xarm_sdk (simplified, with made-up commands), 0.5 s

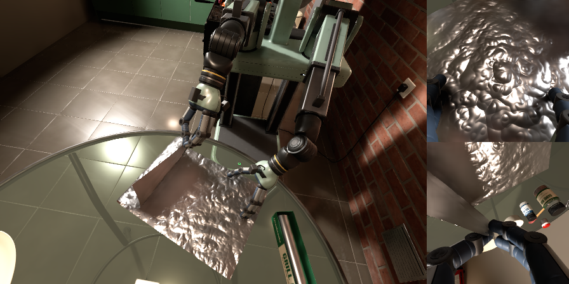R 656 -269 230, 61 -20 -76, 60 75 28, 0, tips 0 -15 144, 12 -4 145, -12 3 145. L 660 -110 17, 29 -58 -76, -92 -39 -5, 126, tips 0 76 145, 12 -74 147, -12 -74 146. Camera 975 -194 625, -65 -3 -76, -14 99 8
right.set_servo_cartesian([655.6, -269.3, 229.7, 159.7, 35.4, 128.9])
right.set_gripper_position(0)
right.move_thumb(0.0, -14.6, 143.7)
right.move_index(11.5, -3.6, 145.3)
right.move_middle(-11.5, 3.0, 144.7)
left.set_servo_cartesian([660.0, -109.7, 16.8, -176.5, -40.4, -69.1])
left.set_gripper_position(850)
left.move_thumb(0.0, 75.6, 144.8)
left.move_index(11.5, -74.1, 146.5)
left.move_middle(-11.5, -74.0, 146.4)

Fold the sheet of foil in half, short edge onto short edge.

right.set_servo_cartesian([689.6, -187.6, 209.5, 164.9, 37.5, 134.0])
right.set_gripper_position(3)
right.move_thumb(0.0, -13.6, 143.8)
right.move_index(11.5, -4.4, 144.5)
right.move_middle(-11.5, 2.9, 144.7)
left.set_servo_cartesian([659.8, -109.8, 12.2, -175.8, -40.1, -69.7])
left.move_thumb(0.0, 72.7, 146.7)
left.move_middle(-11.5, -72.7, 147.2)
